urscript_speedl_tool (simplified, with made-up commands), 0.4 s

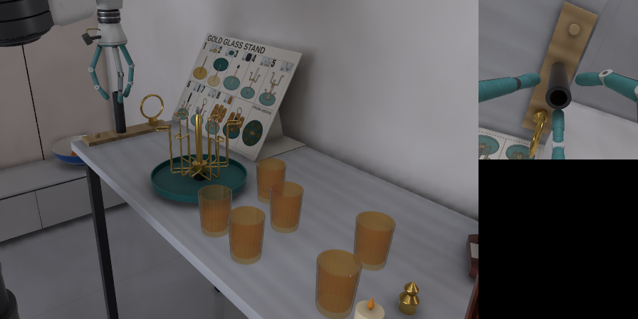R -345 361 1230, 0 100 0, -46 0 89, 48, tips 0 -31 200, 26 15 199, -26 15 199. Base. Camera 482, 0 41 91, 100 -1 0

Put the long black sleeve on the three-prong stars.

speedl(in_tool([0.000, 0.000, 0.000, 0.00, 0.00, 0.00]), a=5)
rq_move(204)
set_thumb([0.000, 0.021, 0.000])
set_index([-0.015, -0.008, 0.000])
set_middle([0.014, -0.008, -0.001])
set_base([0.000, 0.000, 0.000])
